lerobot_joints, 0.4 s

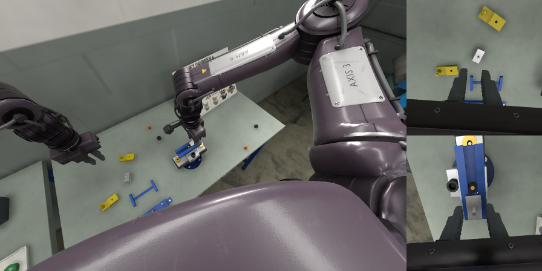R joints 111 22 -119 110 -64 11 -114, 426 -70 172, 1 -1 -100, 94 34 1, 33. L joints 122 61 -128 115 -76 10 -24, 429 298 206, 0 0 -100, 27 -96 0, 21. Torso joints 801. Base. Camera 123 -19 678, 52 -16 -84, -30 -96 0
{"right_j1.pos": 111.0, "right_j2.pos": 21.9, "right_j3.pos": -119.1, "right_j4.pos": 109.6, "right_j5.pos": -64.3, "right_j6.pos": 10.8, "right_j7.pos": -114.5, "right_grip.pos": 30, "left_j1.pos": 122.3, "left_j2.pos": 61.0, "left_j3.pos": -127.7, "left_j4.pos": 114.7, "left_j5.pos": -75.6, "left_j6.pos": 9.8, "left_j7.pos": -24.2, "left_grip.pos": 19, "t1.pos": 800.9, "forward.pos": 0.0, "left.pos": 0.0, "turn_left.pos": 0.0}

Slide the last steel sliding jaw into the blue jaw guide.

{"right_j1.pos": 114.5, "right_j2.pos": 28.0, "right_j3.pos": -116.6, "right_j4.pos": 112.5, "right_j5.pos": -68.6, "right_j6.pos": 14.1, "right_j7.pos": -103.7, "right_grip.pos": 30, "left_j1.pos": 107.3, "left_j2.pos": 60.0, "left_j3.pos": -126.5, "left_j4.pos": 113.9, "left_j5.pos": -66.6, "left_j6.pos": -0.7, "left_j7.pos": -36.2, "left_grip.pos": 37, "t1.pos": 799.5, "forward.pos": 0.0, "left.pos": 0.1, "turn_left.pos": 0.0}
